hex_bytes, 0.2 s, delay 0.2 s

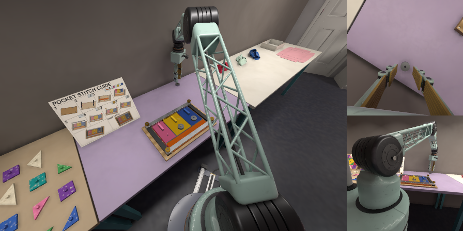R 38 629 1041, 1 100 -1, -44 -1 -90, 58. Base. Head -13 48. Camera 705, 0 74 67, 100 0 0

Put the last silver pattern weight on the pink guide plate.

7F98128E5800800800AB1800800800800800
